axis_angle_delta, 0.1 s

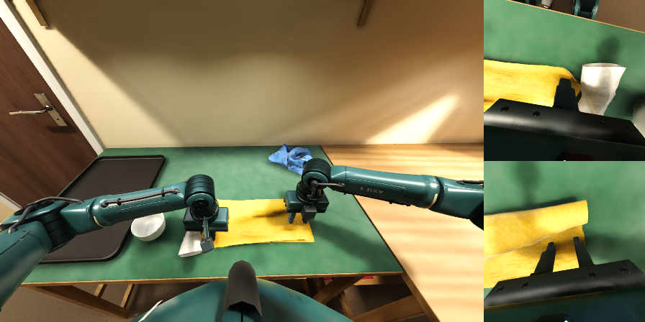R 407 -183 814, -1 0 -100, 0 -100 0, 36. L 353 91 814, 1 0 -100, 2 100 0, 0. Base. Head 0 40. Camera 114 0 1310, 77 0 -64, 0 -100 0

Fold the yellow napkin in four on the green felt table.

right position: 0.0 -0.1 0.1; rotation: 0.87 0.47 0.15 0.1; gripper: 3.6
left position: 0.0 0.2 0.1; rotation: 0.86 0.48 0.16 0.4; gripper: 0.0
base: 0.0 0.0 0.0
